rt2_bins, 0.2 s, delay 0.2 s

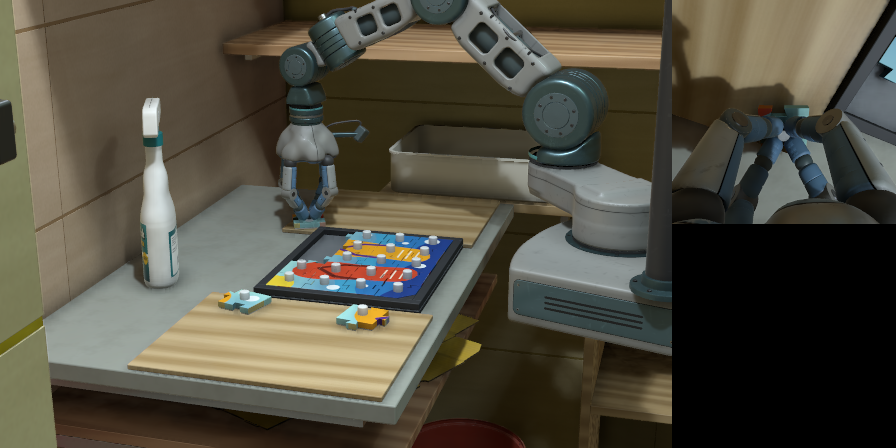R 647 -39 36, 0 0 -100, 10 99 0, 10, tips 0 -14 157, 14 0 157, 0 14 157, -15 0 156. Base. Camera -466 1528 614, 53 -79 -30, -83 -55 -2

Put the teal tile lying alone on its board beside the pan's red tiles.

0 128 128 133 128 128 128 255 128 128 128 128 128 128 128 128 128 128 128 128 128 128 128
